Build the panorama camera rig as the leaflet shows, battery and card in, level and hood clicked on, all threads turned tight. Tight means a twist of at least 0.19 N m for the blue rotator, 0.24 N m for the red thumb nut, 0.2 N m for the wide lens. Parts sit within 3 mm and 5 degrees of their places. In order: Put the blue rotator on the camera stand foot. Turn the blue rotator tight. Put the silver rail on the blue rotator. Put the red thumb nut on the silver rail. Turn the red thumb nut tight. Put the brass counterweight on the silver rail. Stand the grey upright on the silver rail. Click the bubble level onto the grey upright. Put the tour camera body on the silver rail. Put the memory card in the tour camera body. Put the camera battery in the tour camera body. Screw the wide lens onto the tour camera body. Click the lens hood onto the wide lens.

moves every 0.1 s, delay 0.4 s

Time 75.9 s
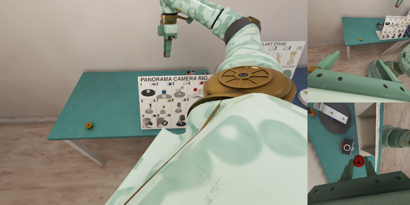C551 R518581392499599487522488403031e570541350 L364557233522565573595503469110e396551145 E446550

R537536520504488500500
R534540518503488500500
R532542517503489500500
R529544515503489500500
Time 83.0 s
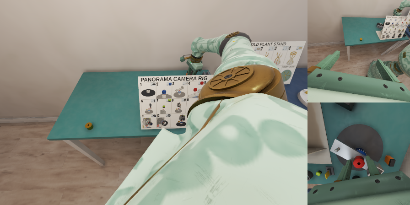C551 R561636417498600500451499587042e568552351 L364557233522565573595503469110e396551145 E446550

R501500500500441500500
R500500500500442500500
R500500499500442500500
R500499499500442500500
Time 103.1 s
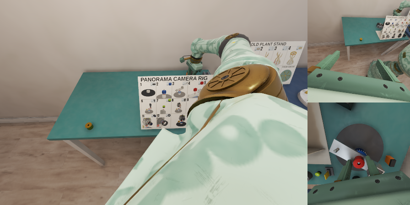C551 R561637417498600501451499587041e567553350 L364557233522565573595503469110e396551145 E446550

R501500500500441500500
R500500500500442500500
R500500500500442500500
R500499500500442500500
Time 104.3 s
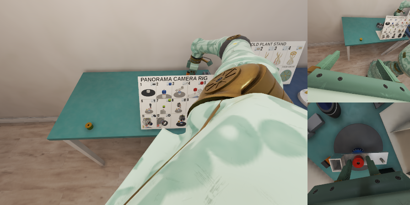C551 R561637417498600500491500400041e568553350 L364557233522565573595503469110e396551145 E446550

R500500500500441500500
R500500500500442501500
R500500500500442501500
R500500500500454500500
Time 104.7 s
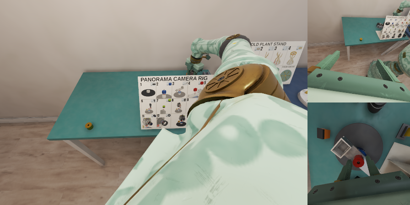C551 R561636417498600500568502427041e568554350 L364557233522565573595503469110e396551145 E446550

R500500500500476500500
R500499500500493500460
R500499500500500500460
R500499500500501500460
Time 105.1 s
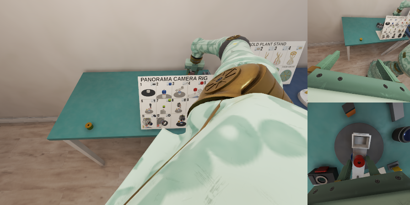C551 R561637417498600500600502501041e568554350 L364557233522565573595503469110e396551145 E446550

hold
R499500500501513501500
R499500500501535500500
R499500500500551500500
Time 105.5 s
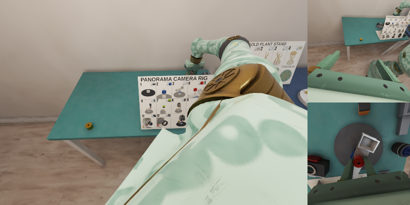C551 R561637417498600500599502513030e568555350 L364557233522565573595503469110e396551145 E446550

R499500500500557500500
R499500500500558500500
R499500500500559500500
R499500500500558500500
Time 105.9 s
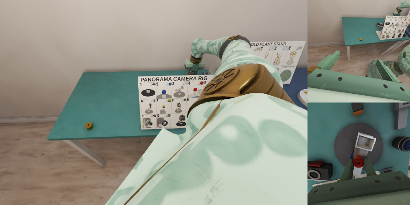C551 R561637417498600500598502481030e568554350 L364557233522565573595503469110e396551145 E446550

R499500499500558500500
R499500499500558500500
R499500499500558500500
R499500499500558500500
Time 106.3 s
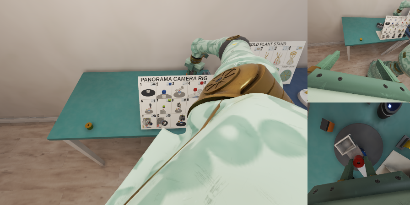C551 R561637417498600500552501415030e568554350 L364557233522565573595503469110e396551145 E446550

R499500499500558500500
R499500499500559499500e498497502
R499500499500558499500
R499500499500558500500
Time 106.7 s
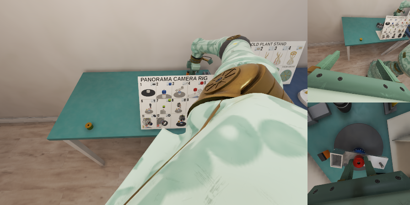C551 R561637417498600501472500404030e568554350 L364557233522565573595503469110e396551145 E446550

R499500499500558500500
R499500499500558500500
R499500499500558500500
R499500499500558500500
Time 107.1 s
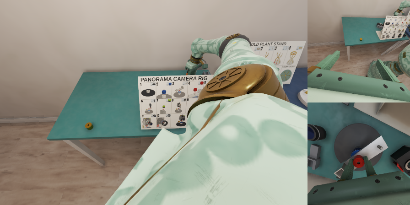C551 R561637417498600501410499456030e567553350 L364557233522565573595503469110e396551145 E446550

R499500499500558500500
R499500499500559500500
R499500499500559500500
R499500499500558500500
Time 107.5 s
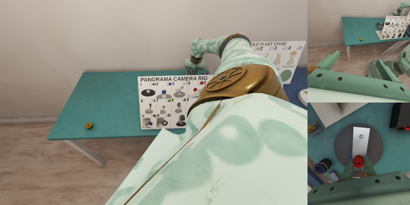C551 R561637417498600501407498537030e567553350 L364557233522565573595503469110e396551145 E446550

R499500499500559500500
R500500499500547500500
R500500499499524500500
hold
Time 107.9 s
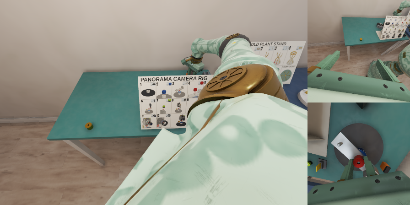C551 R561637417498600501464499593031e567553350 L364557233522565573595503469110e396551145 E446550

hold
R501500499500501500513
hold
hold
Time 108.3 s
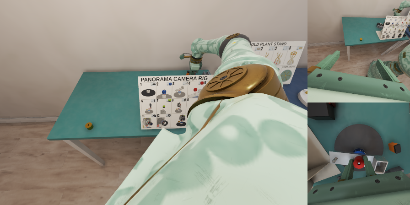C551 R561637417498600500516500599029e567553350 L364557233522565573595503469110e396551145 E446550

hold
R500498500
R500494500
R499488499500499500500
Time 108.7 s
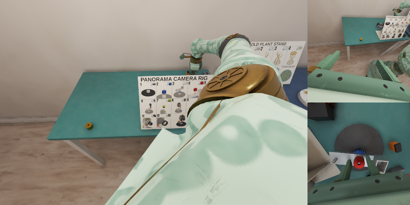C551 R561637417498600501516500599042e567553350 L364557233522565573595503469110e396551145 E446550

R494481498499494499500
R485476496497487497505
R474474494496477495500
R464474492494469494505
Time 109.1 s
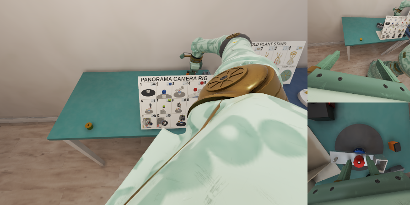C551 R561635417498600500516500599042e569552350 L364557233522565573595503469110e396551145 E446550

R458476491493463493500
R454480489492459493505e482501508
R453483487492458493500
R453484486491457493505
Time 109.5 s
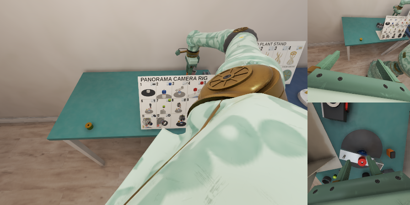C551 R551624415505600496486505599052e569548350 L364557233522565573595503469110e396551145 E446550

R455488485491457494500
R455490484491457494500
R455491483491457494500
R455492483491457493500
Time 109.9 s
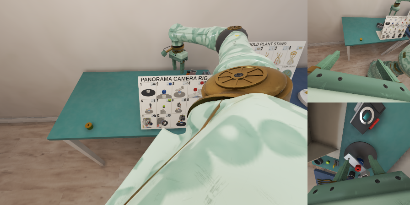C551 R532616409519598493433518572062e561549354 L364557233522565573595503469110e396551145 E446550

R456495482491457493500
R456497481491457494500
R456498480491457494500
R457499480491458493500
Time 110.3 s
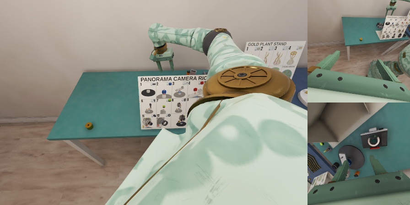C551 R513612402531595498406531517062e551552356 L364557233522565573595503469110e396551145 E446550

R458501479492458492500
R458502479493459493500
R458503478493459493500
R459505478494460492500
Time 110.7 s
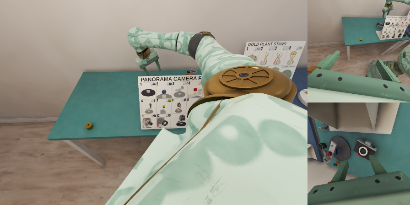C551 R495611394538592509419538455062e539555357 L364557233522565573595503469110e396551145 E446550

R459507477495460492500
R459509476495461492500
R460509476496461491500
R461510475498462491500
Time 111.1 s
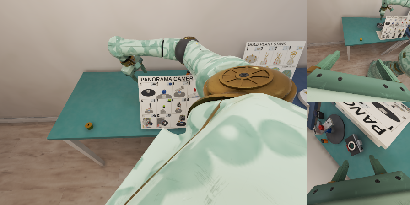C551 R477612385539589525464539415062e527559356 L364557233522565573595503469110e396551145 E446550

R462512474499463491500
R462513474500463491500
R462514473501464491500
R463515473501464491500
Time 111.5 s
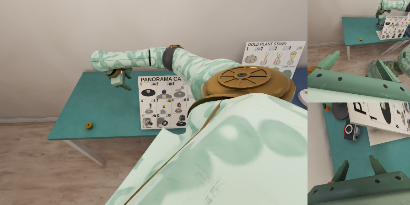C551 R461616375531586541520536409062e516565353 L364557233522565573595503469110e396551145 E446550

R464516472502465491500
R464517472504466491500
R464518471506467492500
R465520470506468492500
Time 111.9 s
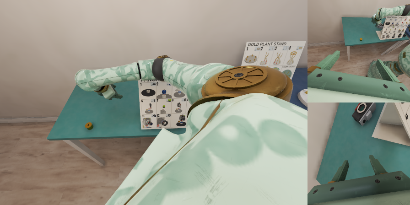C551 R445622364518582555568530433062e506573347 L364557233522565573595503469110e396551145 E446550

R466522468507468492500
R466523467508469492500
R467525466510470492500
R468527466511471492500
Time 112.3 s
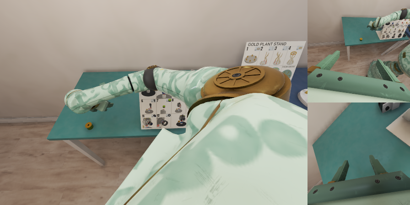C551 R430630352499576565594522475062e498578339 L364557233522565573595503469110e396551145 E446550

R471527467511473493500
R474523470509476495500
R482517478507482497500
R489511487504489498500
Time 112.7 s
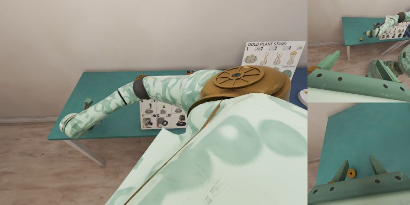C551 R415640338479568571598510519062e489582330 L364557233522565573595503469110e396551145 E446550

R495506494502495499500
hold
hold
hold
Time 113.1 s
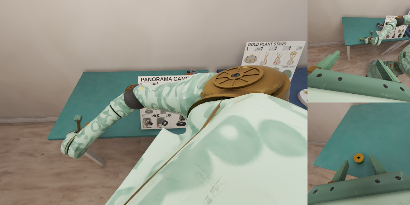C551 R407648328465562570590500545062e484584322 L364557233522565573595503469110e396551145 E446550

hold
hold
hold
R500502504
R500505508
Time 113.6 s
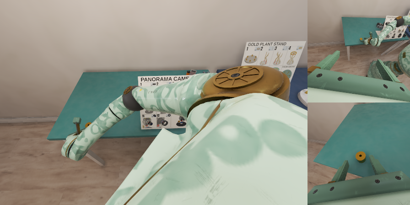C551 R407649327464561570589500546062e483584322 L364557233522565573595503469110e396551145 E446550

R499509511
R498512513
R497513512500499500500
R497513510
R497509507
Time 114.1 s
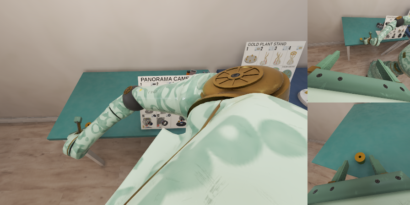C551 R406651330464561570589500546062e483584321 L364557233522565573595503469110e396551145 E446550

R498506504
hold
hold
hold
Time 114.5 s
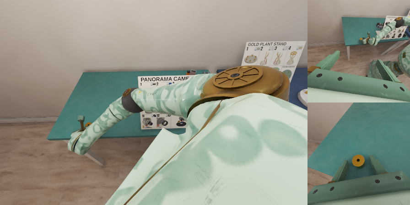C551 R405656335464561570589500546062e482585319 L364557233522565573595503469110e396551145 E446550

R500499500500500500460
R500500500500500500460
R500500500500500500460
R501500500500500500490
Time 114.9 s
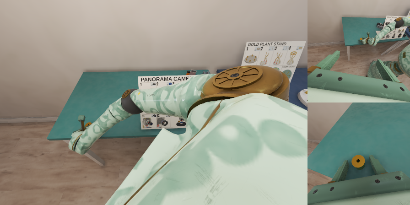C551 R404657335463561570589500546062e482585319 L364557233522565573595503469110e396551145 E446550

R501500500500500500490
R501500500500500500490
hold
hold
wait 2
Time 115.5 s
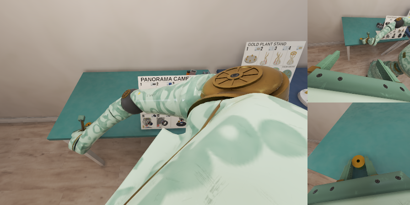C551 R404657335463561570589500546033e482585319 L364557233522565573595503469110e396551145 E446550

R500495500
R500489500
R500477501500501500500e500488512
R500467501500502500500
R500455500499503500500
R500449500499504500500
R500446501499504500500
R500445501500504500500e499479514
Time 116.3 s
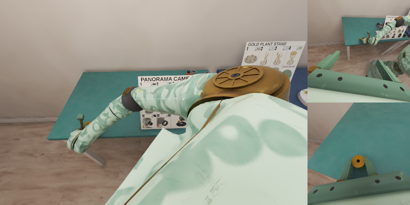C551 R405651335464562570589500546033e483581323 L364557233522565573595503469110e396551145 E446550

R500445501499503500500
R500445501499503499500
R499444501499503499500
R499444500499503500500
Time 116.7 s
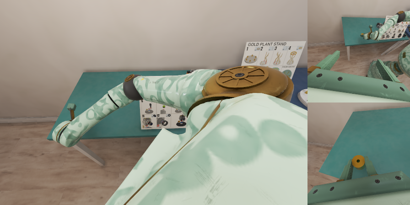C551 R405630335467563570591501542033e484574331 L364557233522565573595503469110e396551145 E446550

R499444500
R500445500e495473505
R500444500500499499500
R499445500501498500500
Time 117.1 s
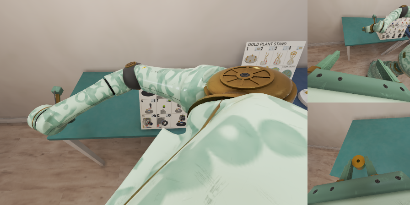C551 R405608335470565570592501538033e483565334 L364557233522565573595503469110e396551145 E446550

R498450500502496501500
R498457501503495501500
R499469501503495501500
R500481500503496501500
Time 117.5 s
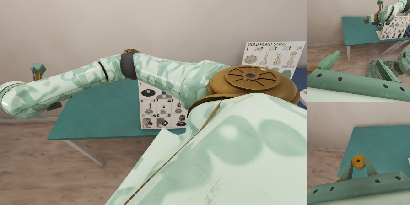C551 R405586335470565570592500539033e482555337 L364557233522565573595503469110e396551145 E446550

R500491499
hold
hold
hold
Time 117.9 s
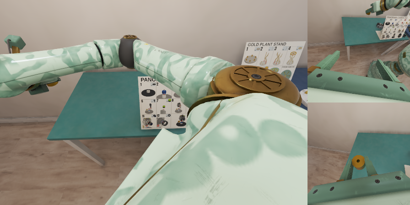C551 R404571335465563570589500545033e482549339 L364557233522565573595503469110e396551145 E446550

R501499500
hold
hold
hold
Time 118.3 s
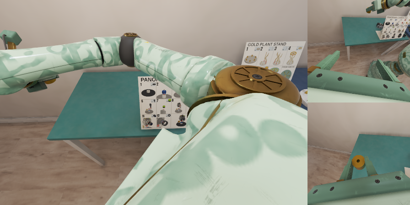C551 R404570335464562570589500546033e482548339 L364557233522565573595503469110e396551145 E446550

hold
R502498500 B500498499
B499491497
B498480495
B497470492
R503500503 B496461489
B495453487
B495447486
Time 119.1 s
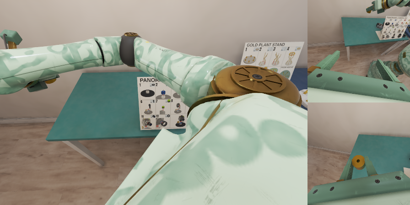C550 R405569335464562570589499546033e483548340 L365557233522565573595503469110e397551146 E446550

B495443484
B494441483
B494440483
B494442484
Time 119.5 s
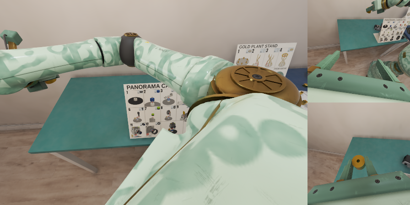C551 R405570335464562570589500546033e483548339 L364557233522565573595503469110e397551145 E446550

B494446486
B495452487
B496460489
B497469491
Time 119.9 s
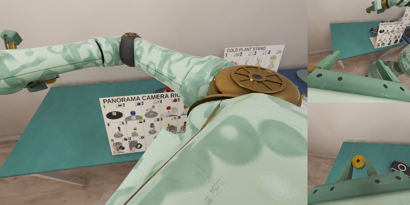C551 R404570335464562570589500546033e482548338 L364557233522565573595503469110e396551144 E446550

B498479494
B499490497
hold
hold
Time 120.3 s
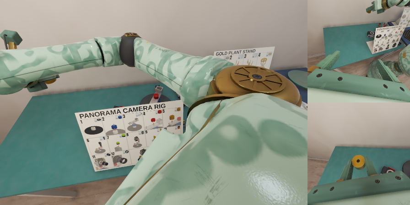C551 R404570335464562570589500546033e482548338 L364557233522565573595503469110e396551144 E446550

hold
hold
R501500499497502502500
R499500497493504503500
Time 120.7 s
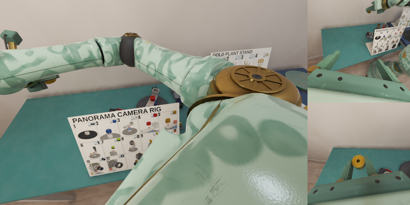C551 R405570335464562570589500546033e483548339 L364557233522565573595503469110e397551145 E446550

R496501494488507506500
R495501493483510509500
R495502493479512511500
R494502492477514512500
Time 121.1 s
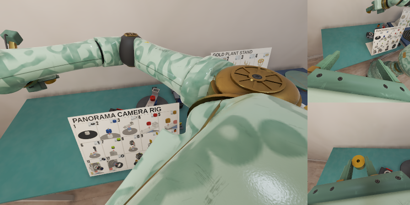C551 R404570335465564568590504543033e482548338 L364557233522565573595503469110e396551145 E446550

R494502491476515512500
R495502490475516512500
R497503491475518511500
R499503492475519509500
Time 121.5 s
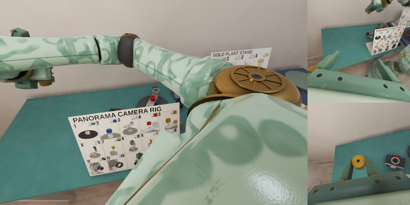C551 R402571332465577553593527523033e482549338 L364557233522565573595503469110e396551145 E446550

R499503492475520508500
R500503492475521508500
R501503492475522507500
R503503494474523506500
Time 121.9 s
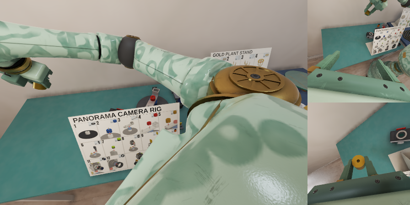C551 R400573328463587532589543486033e482550339 L364557233522565573595503469110e396551145 E446550

R504503495474524504500
R505503496474525503500
R506503497474526503500
R507503499473526502500
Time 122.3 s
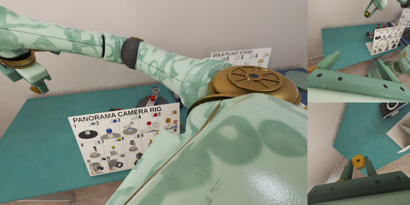C551 R400574325461591511574538444033e485552341 L364557233522565573595503469110e396551145 E446550

R508505500473527501500
R510506502473528499500
R512507503473529498500e521516508
R513507505472530497500
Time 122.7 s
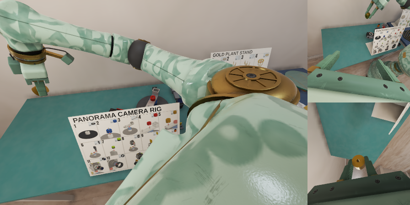C551 R402576324458590490545511412033e491555344 L364557233522565573595503469110e396551145 E446550

R515508507472531497500
R518510508472531496500
R521512510471532495500
R523514511471532494500
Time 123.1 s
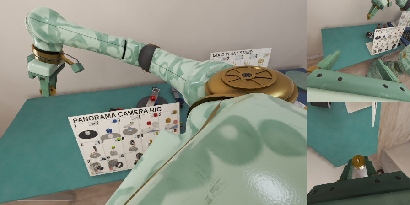C551 R406579325453584474505473404033e499561347 L364557233522565573595503469110e396551145 E446550

R526516513471533493500
R529517514470533492500
R533519515470533492500
R536521516471533492500
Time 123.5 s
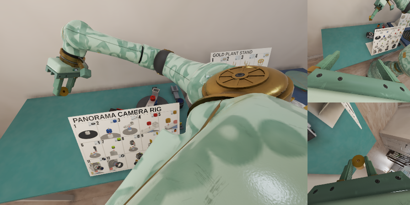C551 R414584330444575464462438431033e514568351 L364557233522565573595503469110e396551145 E446550

R539523516471533492500
R541524516472533492500
R543524516473532492500
R545524515474530492500
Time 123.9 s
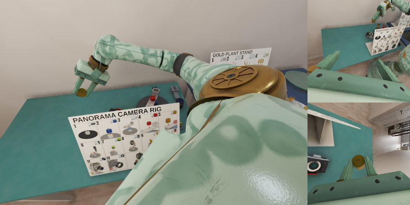C551 R427592336434566463433426488033e535571353 L364557233522565573595503469110e396551145 E446550

R547525514475529493500
R548525513476529493500
R549524512478528494500
R547523510480525495500
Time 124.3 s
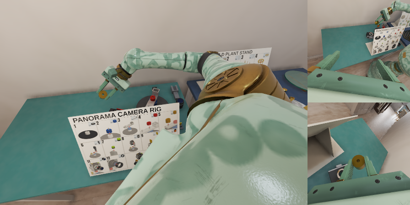C551 R445603343426560471434442547033e558566351 L364557233522565573595503469110e396551145 E446550

R537518507485519496500
R526512505490513497500
R520509503493510498500
R519509503494509499500
